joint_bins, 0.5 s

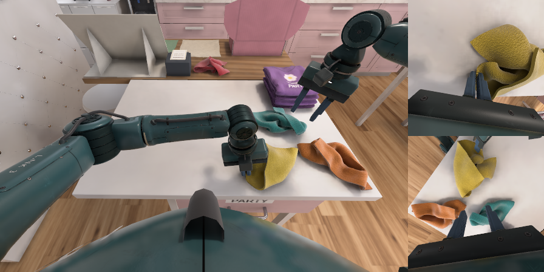R joints 90 57 -84 95 96 -90 -106, 483 -279 961, 1 14 -99, 57 81 12, 43. L joints 67 1 -87 87 69 -78 82, 381 -126 815, -1 -22 -97, -3 -97 22, 5. Torso joints 364. Base. Head 0 49. Camera 107 0 1289, 66 0 -75, 0 -100 0

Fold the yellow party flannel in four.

128 128 128 128 128 128 128 100 128 151 133 156 129 137 117 16 127 128 128 128 128 128
